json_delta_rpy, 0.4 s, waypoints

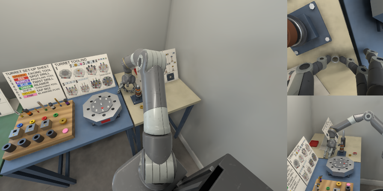R 668 -238 875, 2 3 -100, 64 76 3, 24, tips 0 -25 175, 30 95 176, 0 23 178, -30 95 176. Base. Head -37 46. Camera 4 108 1584, 55 -42 -72, -61 -80 0

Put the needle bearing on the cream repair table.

{"arm": {"position": {"x": -2.3, "y": -0.6, "z": 43.2}, "grip": 0.24, "thumb": {"thumb_x": 0.0, "thumb_y": -6.1, "thumb_z": 0.0}, "index": {"index_x": 0.0, "index_y": 17.5, "index_z": -9.5}, "middle": {"middle_x": 0.0, "middle_y": 5.2, "middle_z": 0.0}, "ring": {"ring_x": 0.0, "ring_y": 16.5, "ring_z": -9.5}}}
